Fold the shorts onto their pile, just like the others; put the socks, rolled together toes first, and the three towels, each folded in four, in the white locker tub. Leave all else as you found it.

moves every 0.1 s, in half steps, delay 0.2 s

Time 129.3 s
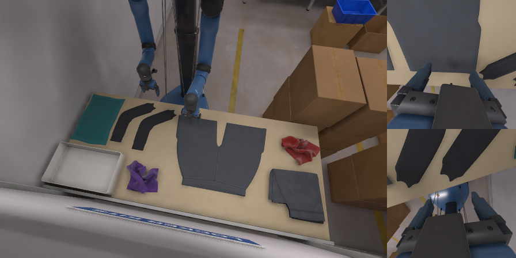C565 R428769447500600500405500533094e424735523 L498770395500600500405500533094e519732469

hold
L513492495498496501500
L536480484496492501500
L554472478494490499500
L562468475494486499500
L566466474492486499500
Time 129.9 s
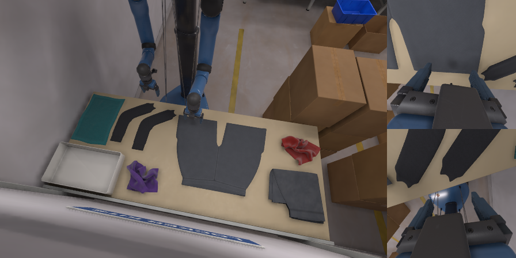C565 R428769447500600500405500533094e424735523 L503767392500600498404500529094e520732468

L571464470490486500500
L575462469492484499500
L578458467492482499500
L583456466490482500500
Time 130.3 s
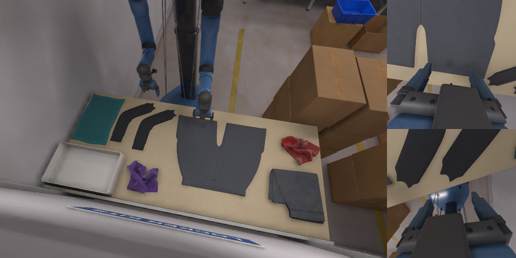C565 R428769447500600500405500533094e424735523 L519760386500600492402501518094e523731465

L585456466490482500500
L584456465492480499500
L584456465492480499500
L584456465489482499500
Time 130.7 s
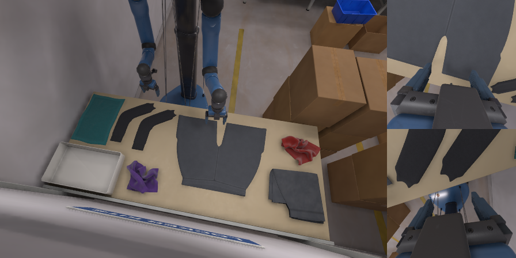C565 R428769447500600500405500533094e424735523 L537750378501599485400502504094e528729459

L583458466489482499500
L579460468492482499500
L576460471492484499500
L572462472492484499500
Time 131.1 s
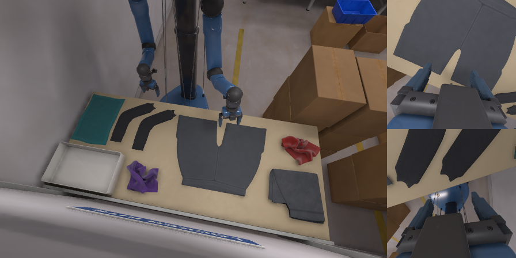C565 R428769447500600500405500533094e424735523 L556740370504597478401502489094e535725451

L567464473492486499500
L562466475493488501500
L556470477493488501500
L538480483494490499500
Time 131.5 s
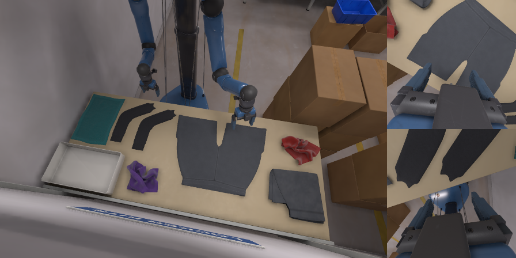C565 R428769447500600500405500533094e424735523 L572732364507596473403501478094e543719444

L515492493
L502496499
L498498501
hold
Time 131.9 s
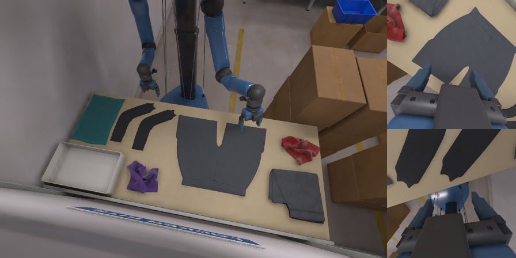C565 R429769447500600500405500533094e424735523 L578729361508595470404500472094e547716441

hold
L475508504503504500500
L449518509503506500500
L434522513503508500500
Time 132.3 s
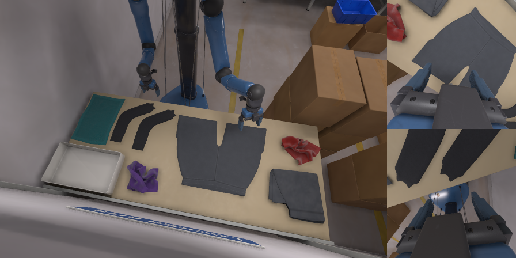C565 R428769447500600500405500533094e424735523 L578729361508595471404500473094e547716441

L428522515506510501500
L424524516507510502500
L420528517507510502500
L415530518507510499500
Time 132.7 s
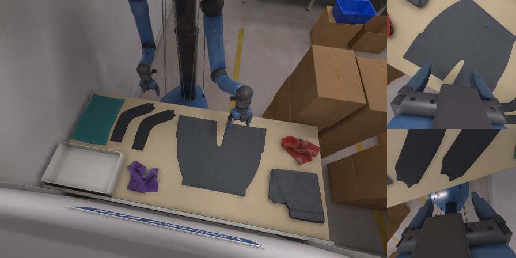C565 R428769447500600500405500533094e424735523 L563734364506596473402500479094e541720444

L412528518507512499500
L410528517507512502500
L410530517507510502500
L414528517507510502500
